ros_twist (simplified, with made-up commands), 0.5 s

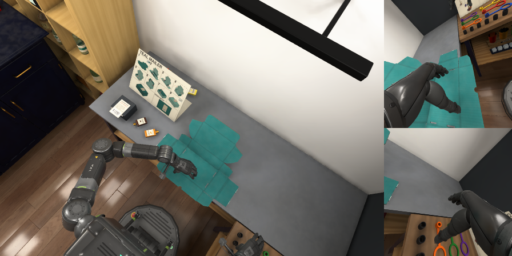R 364 -437 176, 24 -10 -96, 89 -38 27, 96, tips 16 -12 123, 21 106 124, 4 106 125, -12 107 121, -27 101 104. L 444 14 126, -6 -8 -99, -37 93 -6, 94, tips 15 8 124, 21 -101 125, 4 -101 125, -12 -102 122, -28 -101 104. Base. Camera 202 -94 1374, 36 18 -91, 60 -80 8

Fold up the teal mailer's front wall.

right_twist: {linear: {x: 0.007, y: -0.002, z: -0.003}, angular: {x: 0.00, y: 0.00, z: 0.00}}
right_gripper: {position: 0.096}
right_thumb: {thumb_x: 0.000, thumb_y: 0.000, thumb_z: 0.000}
right_index: {index_x: 0.000, index_y: 0.000, index_z: 0.000}
right_middle: {middle_x: 0.000, middle_y: 0.000, middle_z: 0.000}
right_ring: {ring_x: 0.000, ring_y: 0.000, ring_z: 0.000}
right_little: {little_x: 0.000, little_y: 0.000, little_z: 0.000}
left_twist: {linear: {x: 0.007, y: -0.002, z: -0.003}, angular: {x: 0.00, y: 0.00, z: 0.00}}
left_gripper: {position: 0.094}
left_thumb: {thumb_x: 0.000, thumb_y: 0.000, thumb_z: 0.000}
left_index: {index_x: 0.000, index_y: 0.000, index_z: 0.000}
left_middle: {middle_x: 0.000, middle_y: 0.000, middle_z: 0.000}
left_ring: {ring_x: 0.000, ring_y: 0.000, ring_z: 0.000}
left_little: {little_x: 0.000, little_y: 0.000, little_z: 0.000}
cmd_vel: {linear: {x: -0.006, y: 0.002}, angular: {z: -0.023}}
